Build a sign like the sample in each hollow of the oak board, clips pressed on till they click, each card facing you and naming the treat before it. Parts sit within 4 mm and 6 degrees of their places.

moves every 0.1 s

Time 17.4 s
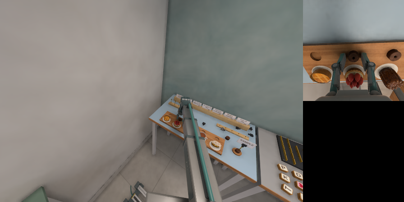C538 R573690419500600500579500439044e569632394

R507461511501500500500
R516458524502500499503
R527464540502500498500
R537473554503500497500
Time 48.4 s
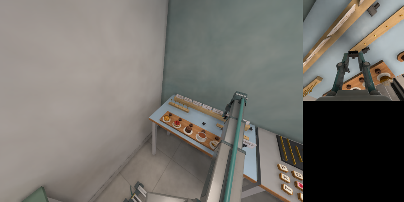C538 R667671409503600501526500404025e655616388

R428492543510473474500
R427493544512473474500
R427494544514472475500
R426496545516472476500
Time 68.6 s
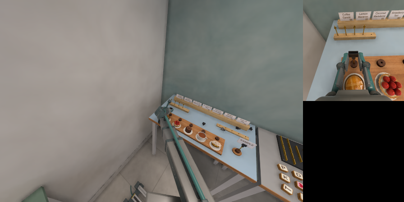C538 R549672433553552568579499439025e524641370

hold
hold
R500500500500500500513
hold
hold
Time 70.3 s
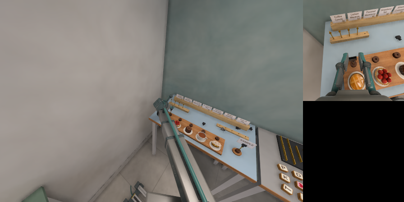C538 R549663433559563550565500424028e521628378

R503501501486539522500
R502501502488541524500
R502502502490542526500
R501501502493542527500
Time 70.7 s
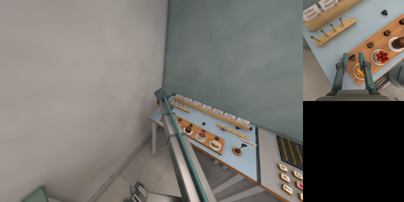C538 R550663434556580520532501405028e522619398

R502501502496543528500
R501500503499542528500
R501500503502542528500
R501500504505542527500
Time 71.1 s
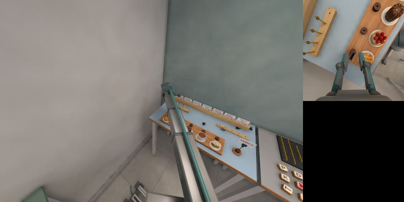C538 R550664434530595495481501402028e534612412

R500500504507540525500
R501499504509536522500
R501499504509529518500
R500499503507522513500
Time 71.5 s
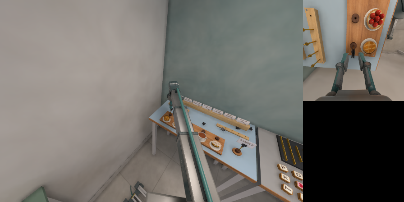C538 R551664436505600497446500416028e547610413

R500500502505513508500
hold
hold
R501500500500501500500
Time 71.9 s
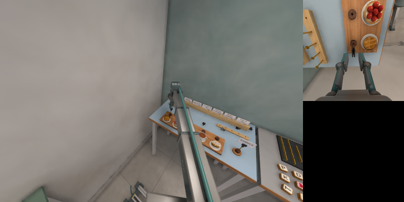C538 R551664436500600500439500421028e550609411

hold
hold
R501506499500500500500
R501512499501500501500
R501518499
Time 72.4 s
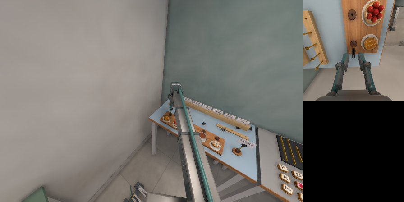C538 R551665436500600500439500421028e551611411

R501518499
R500513499
hold
R500503500
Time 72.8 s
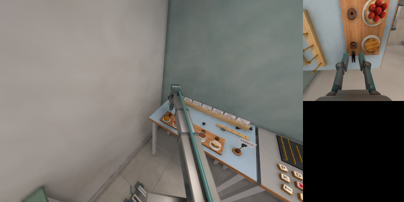C538 R551669436499600501439500421028e551614410

hold
R500500500500500500480
R500500500
hold
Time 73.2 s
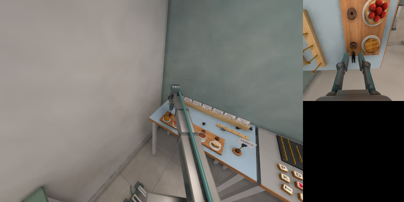C538 R551670436499600501439500421022e551615410

hold
hold
hold
hold
R499500501499500499497
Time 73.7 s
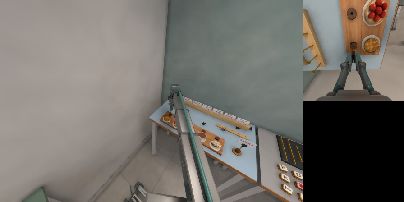C538 R551670436499600501439500421009e551615410

hold
hold
hold
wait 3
R500500500500500500515
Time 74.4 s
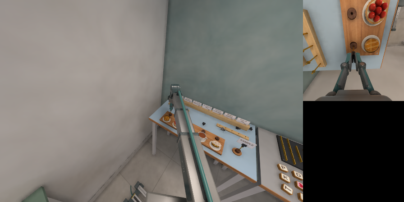C538 R551670436500600500439500421009e550615411

hold
hold
hold
hold
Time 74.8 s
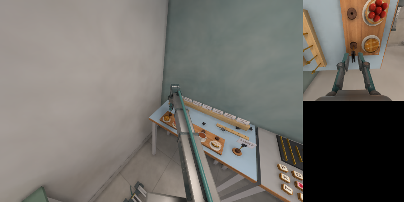C538 R551670436500600500439500421024e550615411

hold
R500495500
R500486500
R503480499500498500518
R509481497500495500500
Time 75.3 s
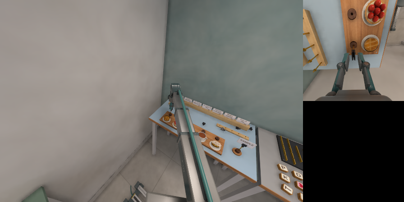C538 R551667436500600500439500421024e551612411

R522490493500487500500
R538502488500478500500
R554513482500469500500
R567521478500461500500
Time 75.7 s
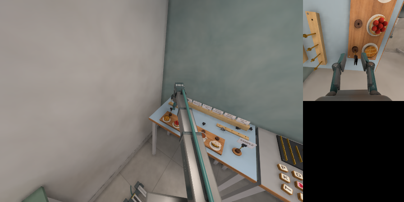C538 R560665433500600500455500411042e559611408

R575525475500456500500
R580527473500453500500
R582528473500452499500
R582527473500452499500
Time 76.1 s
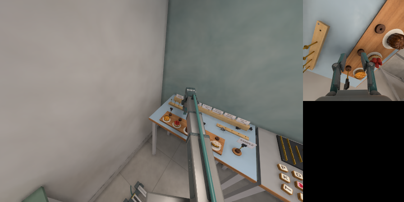C538 R584673425499600500501500400042e580618401

R582527473500452499500
R582527472500452500500
R580527473500453500500
R577526474500454500500
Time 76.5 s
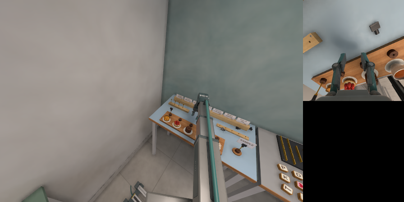C538 R610682417499600500549501413042e602625394

R567522478500460499500
R553517483500468499500
R535512488500479499500
R519507493
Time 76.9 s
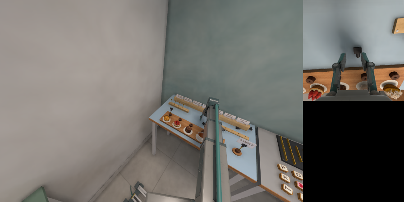C538 R628688411499600500578501438042e617631389

R508503497500495499500
hold
hold
hold
R500506500
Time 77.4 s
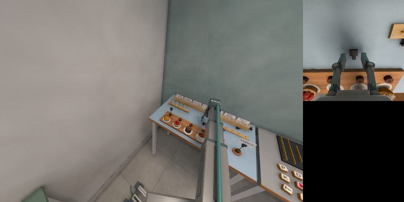C538 R630689410500600500581500441042e619631388

R500513500
R500518500
R500518500
R500513500
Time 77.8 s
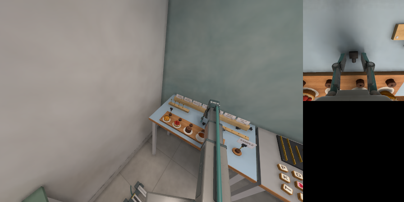C538 R630693410500600500581500441042e619635388

R500507500500500500476
hold
R500501500
hold
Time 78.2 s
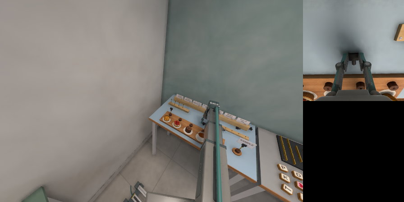C538 R630695410500600500581500441026e619637388

hold
hold
R500499500500500500492
R500493500500501500500
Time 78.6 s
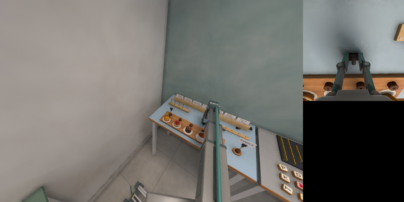C538 R630695410500600500581500441025e619636388

R500487501500502500500
R498485502500508500500
R495489503500515500500
R491494505500526501500
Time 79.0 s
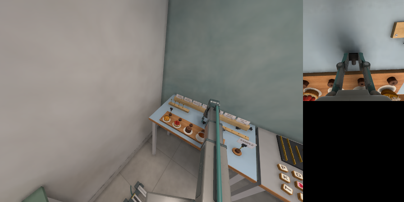C538 R630691411500600500577500436025e618633388

R489498507500535501500
R487499509500543500500
R486500510500546500500
R486500509500542500500
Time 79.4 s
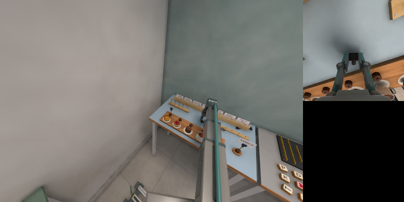C538 R626690413500600500545500411025e615633391

R488501507500535500500
R492504505500524500500
R496507503500514500500
R498512501
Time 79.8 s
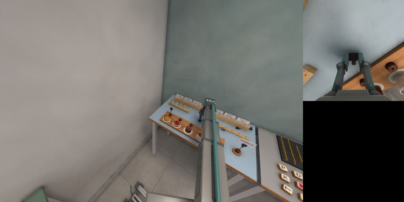C538 R623691415500600500515500401025e613633392

R499514500
R500512500500501500500
hold
hold
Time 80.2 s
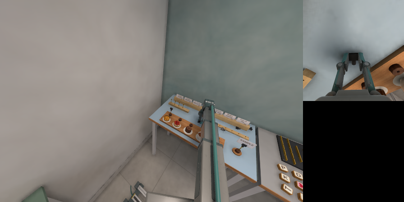C538 R623695415500600500513500401025e613637392

hold
R500502500500500500515
hold
hold
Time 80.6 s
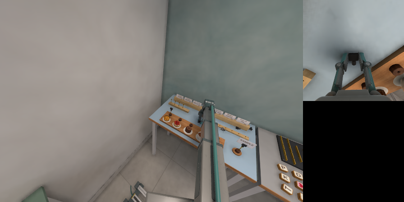C538 R623695415500600500513500401035e613637392

hold
R500499500
hold
R500496500500500501500
R500491500500500502500
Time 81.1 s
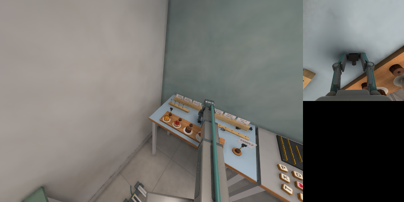C538 R623695415500600500513500401040e613637392

R500488500499500506500
R500488500498500513500
R501490500497500522500
R501491500496500532500
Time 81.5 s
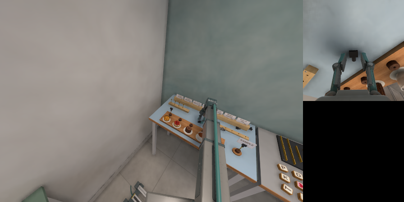C538 R623692415489599498513500401040e618634394

R501491500496500539500
R501490500495500541500
R501491500496500537500
R501492500497500529500
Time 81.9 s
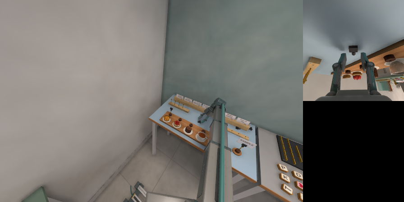C538 R623689415451587494512500401040e638638397

R501494500498500520500
R500497500
hold
hold
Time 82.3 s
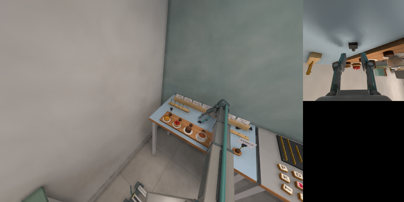C538 R623687415437577492512500401040e645642399

R500500500
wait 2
R500507500
R500514500
R500519500
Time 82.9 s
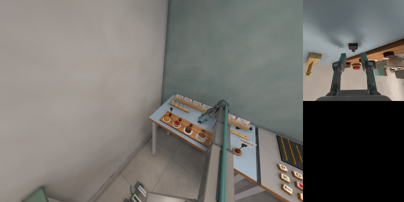C538 R623689415436577492512500401040e646643399

R500519500
R500514500
hold
hold
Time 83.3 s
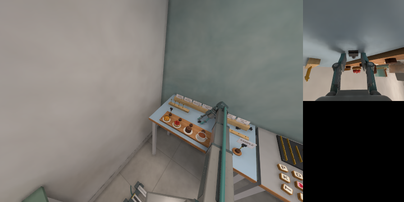C538 R623694415436577492512500401040e646647399

hold
R500500500500500500460
hold
hold
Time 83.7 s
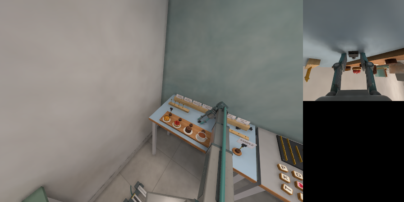C538 R623694415436577492512500401038e646648399

hold
hold
hold
hold
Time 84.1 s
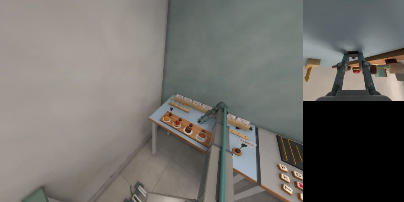C538 R623694415436577492512500401025e646648399

hold
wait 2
R499492500500499500500
R498484502500498498500
R494481506501495493500
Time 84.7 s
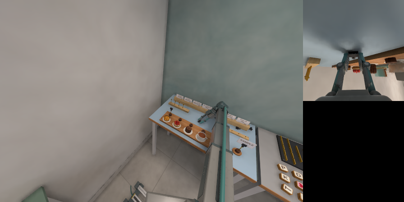C538 R623692415437577492513500401025e645646399

R490482512502491486500
R483483520505485477500
R478482528508480469500
R473480533512476463500
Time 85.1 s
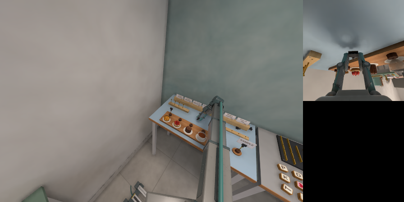C538 R618687420454588488526500403025e633636405

R471478537515474461500
R470478538519473460500
R469477539522473461500
R468476540525473463500
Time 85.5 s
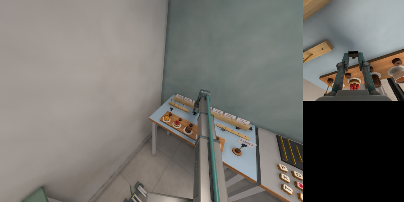C538 R609680432497600498552500415025e603624409

R468475541527473465500
R468475542530473467500
R468475542532473469500
R467475541534473472500
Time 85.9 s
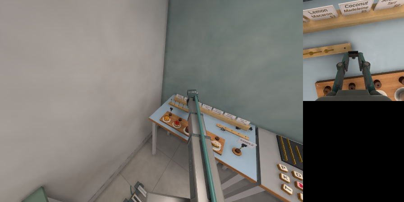C538 R600673444528591531575500433025e579622402

R468476539535474476500
R471481533532477481500
R476488527527481486500
R483500518519487491500
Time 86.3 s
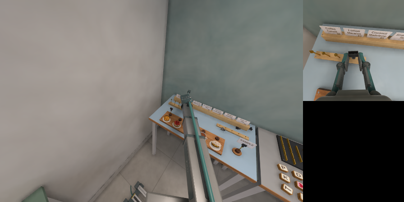C538 R590666456534566567589500455025e568629393

R490510511512492495500
R495511505
R498508502
hold
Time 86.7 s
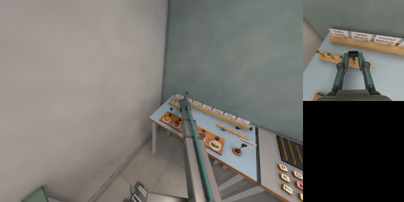C538 R588669458532558575592500461025e567635391

hold
hold
hold
R501505500
R501511499
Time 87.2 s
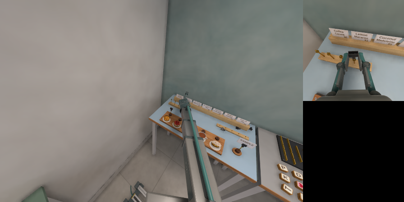C538 R588670458531557576592501461025e567635391

R501514499
R501515499
R500514500
R500513501
